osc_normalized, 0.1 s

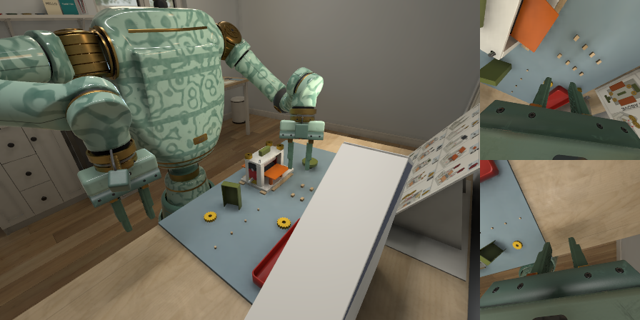R 366 -326 159, 0 0 -100, -9 -100 0, 34. L 483 73 122, 14 -28 -95, 88 47 -1, 34. Base. Camera 739 -423 450, -61 63 -49, 74 67 -7

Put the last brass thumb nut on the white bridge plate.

[0.000, 0.000, 0.000, 0.000, 0.000, 0.000, 0.39, 0.132, -0.064, -0.046, -0.064, -0.040, 0.119, 0.39, 0.000, 0.000, 0.000]
